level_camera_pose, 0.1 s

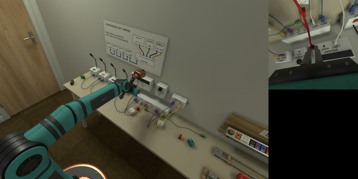R 61 675 753, 52 68 51, -71 1 70, 11. Base. Camera 880, 3 65 76, 100 -5 0
R515669438552568551429501570011 B500500500

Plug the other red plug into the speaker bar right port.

R515674453546568557421501562000
